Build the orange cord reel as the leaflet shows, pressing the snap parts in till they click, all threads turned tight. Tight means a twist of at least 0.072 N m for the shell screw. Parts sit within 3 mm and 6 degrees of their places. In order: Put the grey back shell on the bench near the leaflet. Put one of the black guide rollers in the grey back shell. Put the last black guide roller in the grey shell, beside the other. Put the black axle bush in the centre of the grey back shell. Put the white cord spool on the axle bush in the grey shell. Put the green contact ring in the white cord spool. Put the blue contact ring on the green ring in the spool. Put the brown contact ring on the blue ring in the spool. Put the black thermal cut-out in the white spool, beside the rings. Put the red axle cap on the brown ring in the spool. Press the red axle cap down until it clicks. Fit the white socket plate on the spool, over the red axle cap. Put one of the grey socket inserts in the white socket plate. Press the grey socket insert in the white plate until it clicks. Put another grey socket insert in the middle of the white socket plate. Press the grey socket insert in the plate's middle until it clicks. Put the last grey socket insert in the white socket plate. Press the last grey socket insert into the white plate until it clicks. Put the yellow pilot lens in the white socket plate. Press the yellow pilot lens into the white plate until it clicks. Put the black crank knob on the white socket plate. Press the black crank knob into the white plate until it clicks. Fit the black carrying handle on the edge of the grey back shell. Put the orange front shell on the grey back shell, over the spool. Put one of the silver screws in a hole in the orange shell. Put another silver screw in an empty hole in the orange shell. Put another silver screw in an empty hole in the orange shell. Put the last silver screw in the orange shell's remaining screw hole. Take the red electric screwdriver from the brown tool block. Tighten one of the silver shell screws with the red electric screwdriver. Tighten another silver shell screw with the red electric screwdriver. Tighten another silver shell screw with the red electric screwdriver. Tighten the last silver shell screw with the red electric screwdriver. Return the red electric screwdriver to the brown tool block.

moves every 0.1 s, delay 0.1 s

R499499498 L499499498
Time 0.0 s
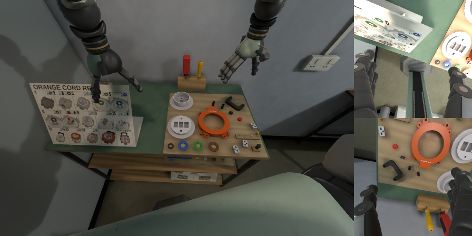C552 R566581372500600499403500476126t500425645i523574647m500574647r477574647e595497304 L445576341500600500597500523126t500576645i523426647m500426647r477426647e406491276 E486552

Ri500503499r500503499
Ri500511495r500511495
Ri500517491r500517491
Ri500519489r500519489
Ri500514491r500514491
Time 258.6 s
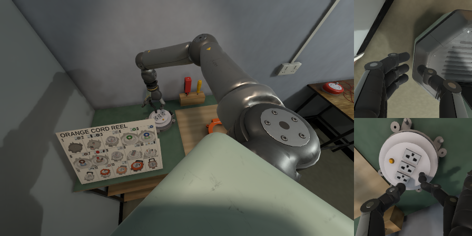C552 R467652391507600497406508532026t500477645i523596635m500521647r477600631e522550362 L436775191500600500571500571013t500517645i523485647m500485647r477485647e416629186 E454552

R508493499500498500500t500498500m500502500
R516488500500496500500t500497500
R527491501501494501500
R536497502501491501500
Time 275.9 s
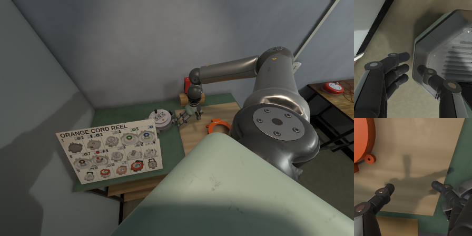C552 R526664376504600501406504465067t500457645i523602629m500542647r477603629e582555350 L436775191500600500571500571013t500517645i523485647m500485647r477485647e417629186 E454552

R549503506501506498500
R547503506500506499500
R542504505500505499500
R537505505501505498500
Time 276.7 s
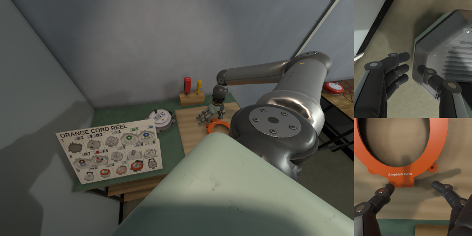C552 R559669382507600501402507479067t500456645i523602629m500542647r477603629e596553338 L435775191500600500571500571013t500517645i523485647m500485647r477485647e416629186 E454552

hold
R500499498
hold
hold
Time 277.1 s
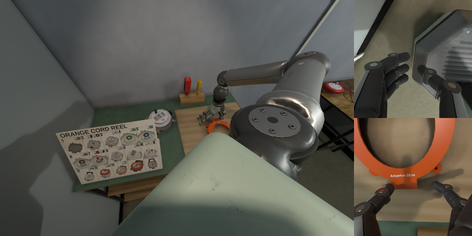C552 R560670382508600501402508480067t500456645i523602629m500542647r477603629e596553339 L435775191500600500571500571013t500517645i523485647m500485647r477485647e416629186 E454552

hold
R499499499
hold
R499498499
hold
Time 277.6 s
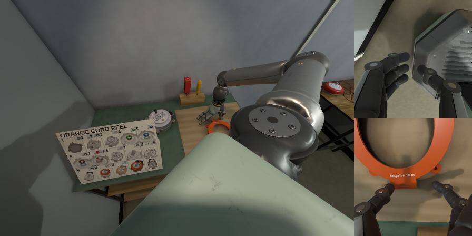C552 R560670382508600501402508480067t500456645i523602629m500542647r477603629e596553339 L435775191500600500571500571013t500517645i523485647m500485647r477485647e416629186 E454552

R500499499
Rt500490500m500492500
Rm500494501
Rt500491500m500494501
Rt500493500m500494501
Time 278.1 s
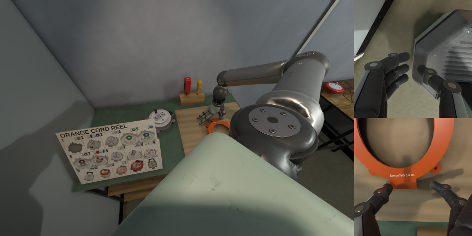C552 R560670382508600501402508480068t500451645i523602629m500537647r477603629e596553339 L435775191500600500571500571013t500517645i523485647m500485647r477485647e416629186 E454552

Rt500494500m500493500
Rt500494500m500493500
Rt500495500m500493500
Rt500495500m500493500
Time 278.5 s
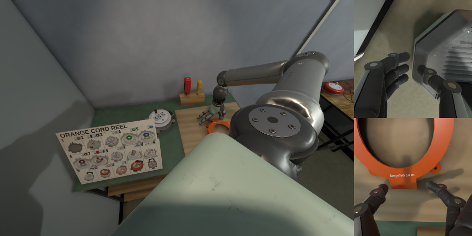C552 R560670382508600501402508480069t500444645i523602629m500530648r477603629e596553339 L435775191500600500571500571013t500517645i523485647m500485647r477485647e416629186 E454552

Rt500495500m500493499
Rt500495500m500493499
Rt500495500m500493499
Rt500495500m500494500
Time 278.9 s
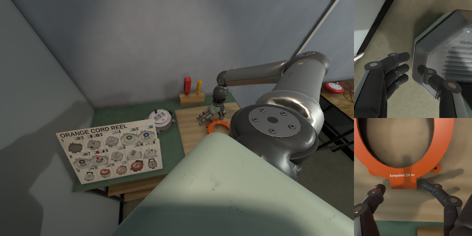C552 R560670382508600501402508480066t500439646i523602629m500523647r477603629e596553339 L435775191500600500571500571013t500517645i523485647m500485647r477485647e416629186 E454552

Rt500495500
R500500499t500495500m500497500
R501507499t500496499
R503513499
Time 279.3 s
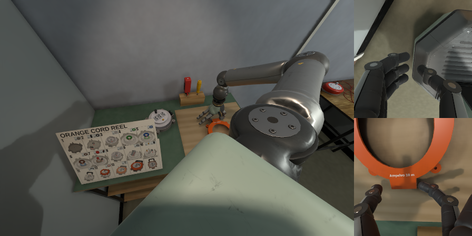C552 R560670382508600501402508480066t500433645i523602629m500517647r477603629e596553339 L435775191500600500571500571013t500517645i523485647m500485647r477485647e416629186 E454552

R502515499
R501513499
R500507499t500499500
hold
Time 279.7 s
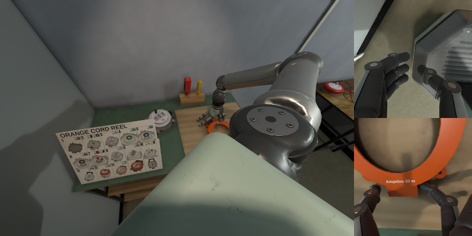C552 R561677382508600501402508480068t500430645i523602629m500516647r477603629e593555341 L435775191500600500571500571013t500517645i523485647m500485647r477485647e416629186 E454552

hold
hold
R500499499
Rt500515500m500496499
R500500499t500516500m500494499
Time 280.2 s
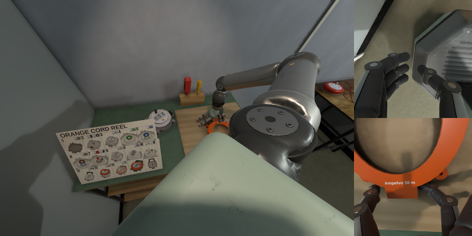C552 R561677382508600501402508480069t500430645i523602629m500516647r477603629e593555341 L435775191500600500571500571013t500517645i523485647m500485647r477485647e416629186 E454552

Rt500515500m500494500
Rt500511500m500495500
Rt500511500m500492497r500499501
Rt500524499i500497503m500473485r500495504
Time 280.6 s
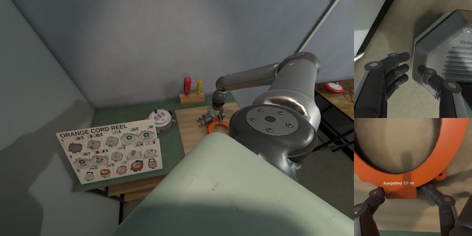C552 R561678382508600501402508480051t500444645i523602629m500513647r477603629e593555342 L435775191500600500571500571013t500517645i523485647m500485647r477485647e416629186 E454552

Rt500536496i500494505m500459471r500494505
Rt500539494i500494505m500455465r500494505
Rt500540493i500494505m500453464r500494505
Ri500494505r500494505
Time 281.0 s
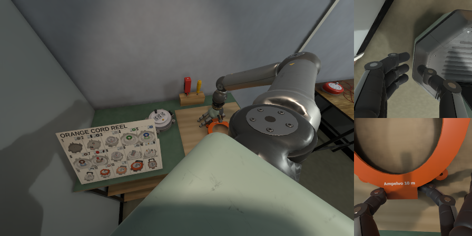C552 R561678382507600501402507480047t500448644i523597633m500513647r477597634e593555341 L435775191500600500571500571013t500517645i523485647m500485647r477485647e416629186 E454552

Ri500493505m500454466r500493505
Ri500493505r500493505
Ri500493504r500494504
R501498499499500499500i500493504r500494504
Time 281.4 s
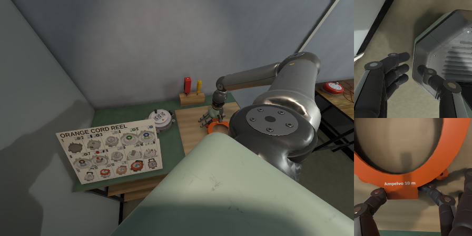C552 R561678382507600501402507480047t500448644i523590639m500513647r477590639e593555341 L435775191500600500571500571013t500517645i523485647m500485647r477485647e416629186 E454552

R500497499496500498500
R500496500494500498500t500538494i500494503r500498501
R500494500493500498500
R500491500493500498500i500495502m500453465
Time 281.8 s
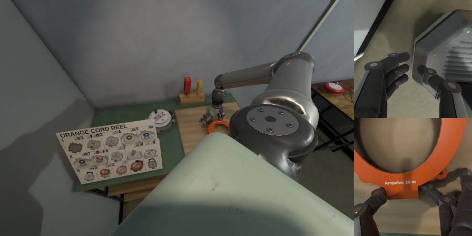C552 R561677382509599494402508480047t500449644i523583643m500513647r477585642e591556343 L435775191500600500571500571013t500517645i523485647m500485647r477485647e416629186 E454552

R499489500493500498500i500496502r500498501
R499487500495500499500
R498486499
R494485500499502499500
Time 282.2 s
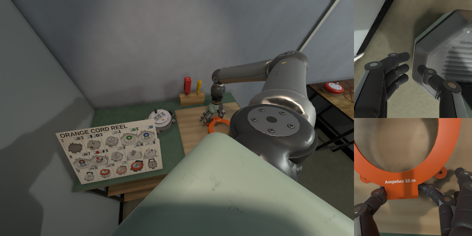C552 R561672382511598486403507479047t500449644i523579645m500513647r477584643e588556345 L435775191500600500571500571013t500517645i523485647m500485647r477485647e416629186 E454552

R487484502499506499500
R478484505500509500500
R472486506500511500500
R465487508500513500500
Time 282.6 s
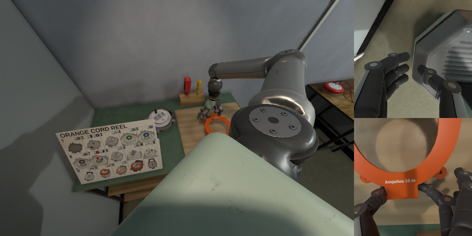C552 R553666384509598485401508489047t500449644i523578645m500513647r477583643e587555347 L435775191500600500571500571013t500517645i523485647m500485647r477485647e416629186 E454552

R460488510499515500500
R455488512499517500500
R452488513500518500500
R450487513500518500500e464500517
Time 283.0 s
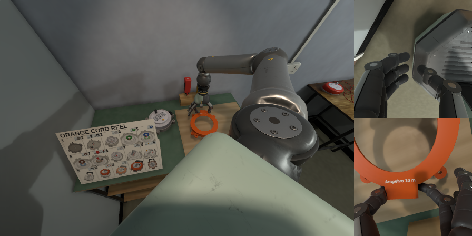C552 R535661389506598482401508513047t500449644i523578645m500513647r477583643e577557353 L435775191500600500571500571013t500517645i523485647m500485647r477485647e416629186 E454552

R450487512500518500500e462497516
R450486512500518500500e461496514
R451487512500518500500e460494511
R452487512500518500500m500453464r500499501e458491510
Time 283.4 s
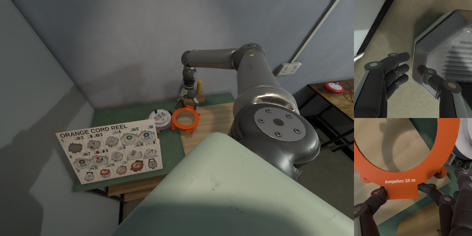C552 R513656395501598482409508540047t500449644i523578645m500513647r477583643e561556359 L436775191500600500571500571013t500517645i523485647m500485647r477485647e417629186 E454552

R455488511500517500500e460491507
R461489510500515501500e466496505 Le499500500
R465490509501513501500r500502499
R471494507501511500500
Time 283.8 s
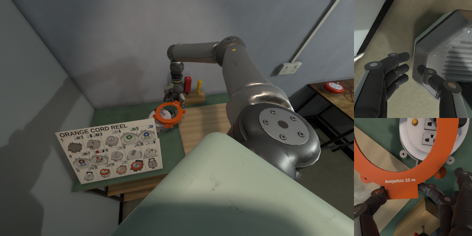C552 R494651401496598482422508562047t500449644i523578645m500513647r477583644e545553362 L436775191500600500571500571013t500517645i523485647m500485647r477485647e416629185 E454552

R476498505500509500500r500504498
R481500503500507501500e479500501
R487503502500506501500m500452463r500503498e484499500 Le500500501
R494503501
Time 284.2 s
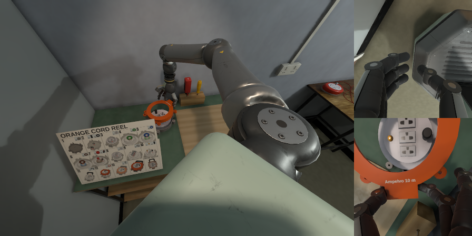C552 R484652403494598484430508571047t500449644i523578645m500513647r477586642e535554363 L436776191500600500571500571013t500517645i523485647m500485647r477485647e418630186 E454552

R498501499500501500500
hold
hold
hold
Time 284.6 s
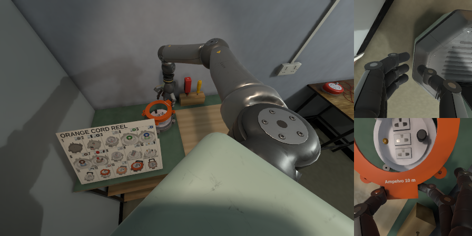C552 R483653404494598484432508573047t500449644i523578645m500513647r477586642e532554363 L436775191500600500571500571013t500517645i523485647m500485647r477485647e417629186 E454552

hold
hold
R501498498
hold
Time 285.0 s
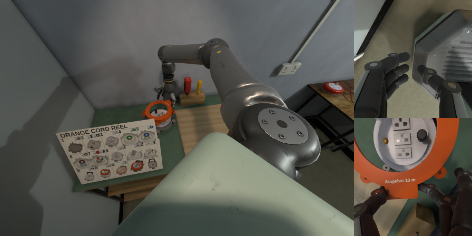C552 R483653404494598484432508573047t500449644i523578645m500513647r477586642e532554363 L436775191500600500571500571013t500517645i523485647m500485647r477485647e417629186 E454552

hold
hold
R501504498500501501500
R501511498500502502500
R501517499500502503500
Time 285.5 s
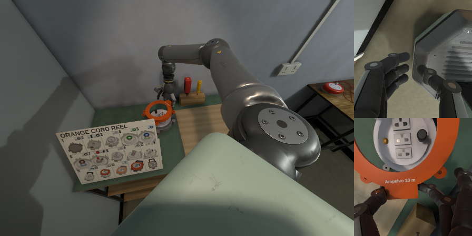C552 R483654404493598484432508573047t500449644i523578645m500513647r477586642e533554363 L436775191500600500571500571013t500517645i523485647m500485647r477485647e417629186 E454552

R501521499501501503500
R501521498
R500520498
R499515499
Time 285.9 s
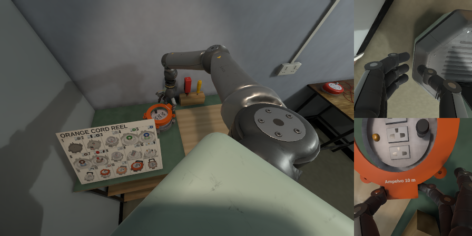C552 R483663404490598485433505575047t500449644i523578645m500513647r477586642e534559362 L436775191500600500571500571013t500517645i523485647m500485647r477485647e417629186 E454552

R500511499
R501505499
hold
hold
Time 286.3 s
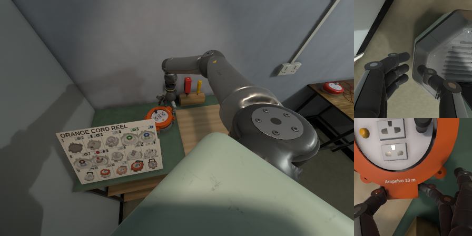C552 R483669404490598485433505574047t500449644i523578645m500513647r477586642e532563362 L436775191500600500571500571013t500517645i523485647m500485647r477485647e417629186 E454552

hold
Rt500539494m500452462
R500500498
R500502497
R500503497
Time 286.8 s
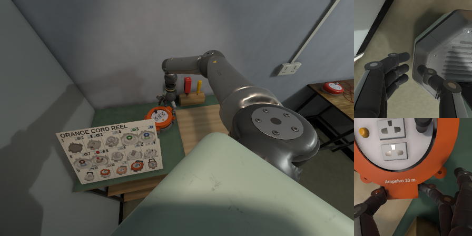C552 R483669404490598485433505574046t500449644i523578645m500513647r477586642e532563362 L436775191500600500571500571013t500517645i523485647m500485647r477485647e417629186 E454552

R500503498
R500502499
R500503499
R500503499
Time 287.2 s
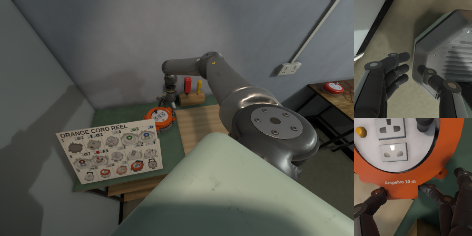C552 R483671403490598484433505574046t500449644i523578645m500513647r477586642e531564362 L436775191500600500571500571013t500517645i523485647m500485647r477485647e417629186 E454552

R500503499
hold
R500498499
hold
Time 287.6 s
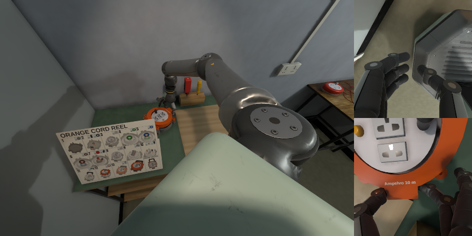C552 R483672404490598484433505574046t500449644i523578645m500513647r477586642e530565362 L436775191500600500571500571013t500517645i523485647m500485647r477485647e417629186 E454552

hold
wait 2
Rm500452461
Rt500530497m500457469
Rt500485499m500497497
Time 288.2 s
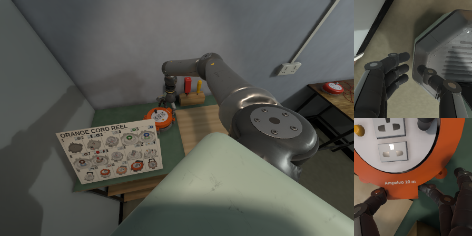C552 R483672403490598484433505574046t500449644i523578645m500513647r477586642e530565362 L436775191500600500571500571013t500517645i523485647m500485647r477485647e417629186 E454552

Rt500482497m500509499
Rt500479495m500508498
Rt500481495m500512501
Rt500495500m500506501
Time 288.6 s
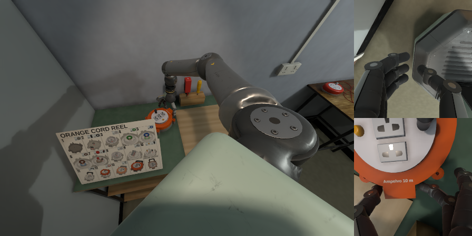C552 R483672404490598485433505574068t500432642i523578645m500518645r477586642e530565362 L436775191500600500571500571013t500517645i523485647m500485647r477485647e417629186 E454552

Rt500506503m500502501
Rt500512504m500499501
Rt500510503
Rt500506502
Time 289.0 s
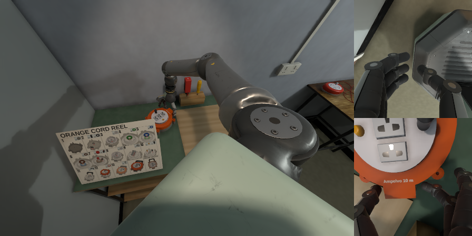C552 R483672404490598485433505574070t500434643i523578645m500522646r477586642e530565362 L436775191500600500571500571013t500517645i523485647m500485647r477485647e417629186 E454552

hold
Rt500502501
hold
hold
R500496498
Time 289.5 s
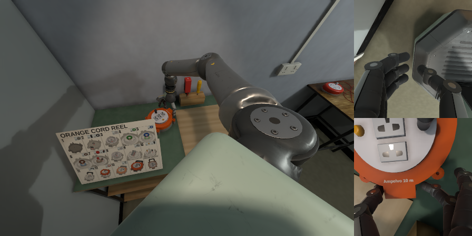C552 R483672403490598485433505574065t500438645i523578645m500521647r477586642e530565362 L436775191500600500571500571013t500517645i523485647m500485647r477485647e417629186 E454552

R500491498
R501487499
R501484499
R500488498
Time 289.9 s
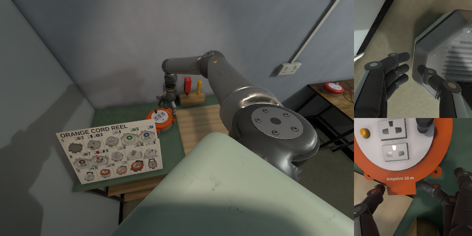C552 R483668404490598485433505575065t500439645i523578645m500521647r477586642e532563362 L436775191500600500571500571013t500517645i523485647m500485647r477485647e417629186 E454552

R500494498
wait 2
Rr500503498
Rt500499500i500502499m500504501r500504497
Rt500496501i500509495m500519504r500508494
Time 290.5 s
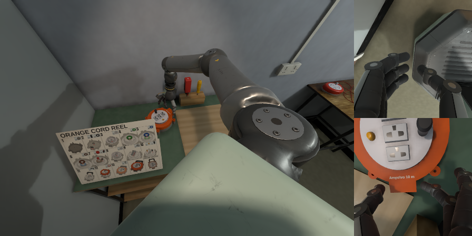C552 R483666403490598485433505574065t500439645i523578645m500521647r477587642e533561362 L436775191500600500571500571013t500517645i523485647m500485647r477485647e417629186 E454552

Rt500490501i500518489m500533504r500507495
Rt500490500i500520487m500545499r500513490
Rt500492500i500516489
Ri500509493m500523495r500509493
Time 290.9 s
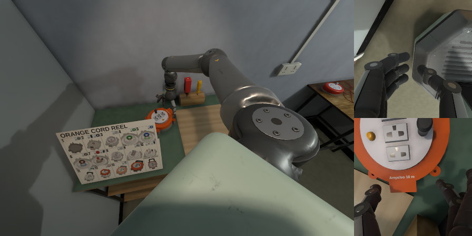C552 R483666403490598485433505574110t500430646i523596635m500558651r477592638e533561362 L436775191500600500571500571013t500517645i523485647m500485647r477485647e417629186 E454552

Rt500497500i500505496m500511497
Rt500497499
Rt500498499m500500499r500506495
R504494497t500503499m500495500
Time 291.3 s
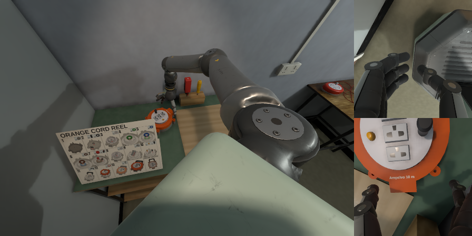C552 R483666403490598485433505574126t500426646i523603629m500574647r477598634e533561362 L436775191500600500571500571013t500517645i523485647m500485647r477485647e417629186 E454552

R510488494500501500500t500507500m500492500
R521487489501502500500t500510500m500490500
R531492484501503500500t500511500m500489500
R538496481501504499500t500509500m500489500
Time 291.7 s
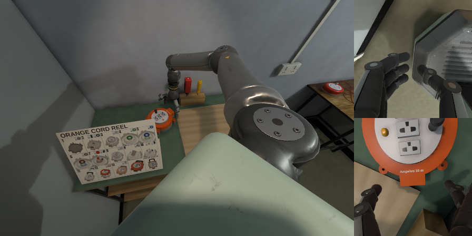C552 R490662400490598486435504576112t500434645i523603629m500564647r477602630e542559362 L436775191500600500571500571013t500517645i523485647m500485647r477485647e417629186 E454552

R542500479502505499500t500507500m500489500
R545502478502505499500t500506500m500489500
R546502477501505499500t500506499m500489500
R545502477501505499500t500507499m500488495
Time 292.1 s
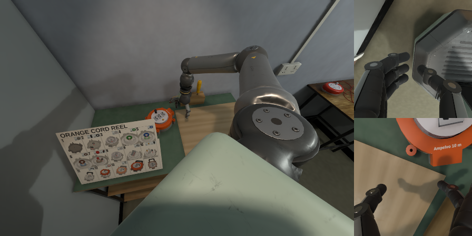C552 R508663391490599489441503580091t500442646i523603629m500551647r477602629e564557358 L436775191500600500571500571013t500517645i523485647m500485647r477485647e417629186 E454552

R546502478501505499500t500508499m500488491
R546502477502505499500t500508500m500489487
R545502477502505499500t500509498m500490488
R546502477501505498500t500509495m500490492
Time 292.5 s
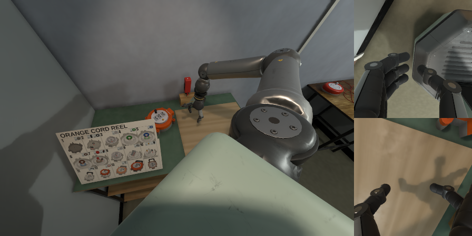C552 R528664382491599493447501585067t500450645i523603629m500535636r477602629e584556349 L435775191500600500571500571013t500517645i523485647m500485647r477485647e417629186 E454552

R545501478501505499500t500509492m500490496
R546502478501505499500t500509489m500490499e532494470
R546502477502505498500t500510488m500490500e530495468 Le500500500
R545502477502505498500t500510491m500495500e528494467
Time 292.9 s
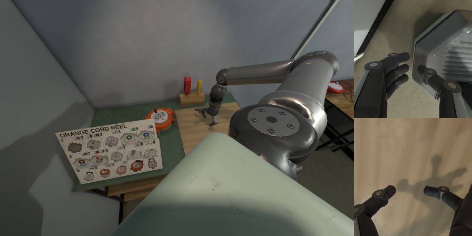C552 R549665373493600495454501589044t500462636i523603629m500524631r477602629e599551336 L435774191500600500571500571013t500517645i523485647m500485647r477485647e416629186 E454552

R546502477501505499500t500509495m500495500e525492468
R547502478501505499500t500507498e522491467
R546502478502505498500t500506500e521491466
R545502477502505498500t500507501e518492466
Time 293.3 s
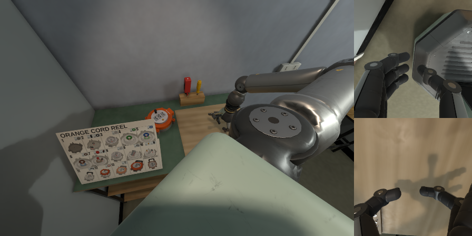C552 R569667363495600498461499592028t500472628i523603629m500518631r477602629e610549321 L435775191500600500571500571013t500517645i523485647m500485647r477485647e416629186 E454552

R545502478501505499500e515491468
R545502478501505499500t500505500e513490469
R544502478501505498500t500504500e511491470
R538503481502504498500t500500499m500498499e508493475
